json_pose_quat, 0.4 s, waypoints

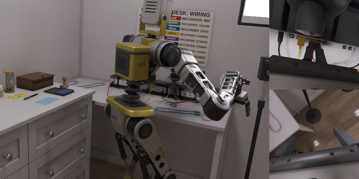R 384 -322 883, 46 8 -88, 17 -99 0, 110. L 500 299 794, 33 23 -92, 57 -82 0, 10. Base. Camera -847 -1243 1346, 53 81 -26, 85 -53 8
{"right": {"position": [0.384, -0.322, 0.883], "rotation": [0.022, -0.966, -0.083, -0.242], "gripper": 0.110}, "left": {"position": [0.500, 0.299, 0.794], "rotation": [0.062, -0.933, -0.295, -0.195], "gripper": 0.010}, "base": [0.000, 0.000, 0.000]}

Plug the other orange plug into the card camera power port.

{"right": {"position": [0.384, -0.321, 0.882]}, "left": {"position": [0.507, 0.303, 0.794], "rotation": [0.064, -0.931, -0.295, -0.205], "gripper": 0.000}}
